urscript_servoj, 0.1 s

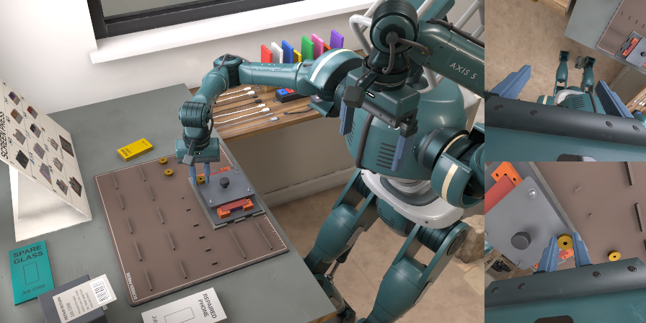R joints 74 61 -69 108 -96 99 165, 436 -294 63, 0 -1 -100, 87 -50 0, 24. L joints 157 32 -113 83 143 -112 50, 347 177 436, 0 0 -100, 0 -100 0, 110. Torso joints 353. Base. Camera 879 600 936, -42 -65 -64, -83 55 -2
servoj([1.2888, 1.0596, -1.2090, 1.8820, -1.6693, 1.7261, 2.8793]) # right
rq_move(200) # right
servoj([2.7350, 0.5597, -1.9755, 1.4533, 2.4971, -1.9617, 0.8797]) # left
rq_move(0) # left
set_torso([0.353])
set_base([0.000, 0.000, 0.0000])

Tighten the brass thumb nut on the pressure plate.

servoj([1.2886, 1.0583, -1.2083, 1.8772, -1.6695, 1.7262, 2.8769]) # right
rq_move(209) # right
servoj([2.7341, 0.5589, -1.9758, 1.4523, 2.4968, -1.9616, 0.8792]) # left
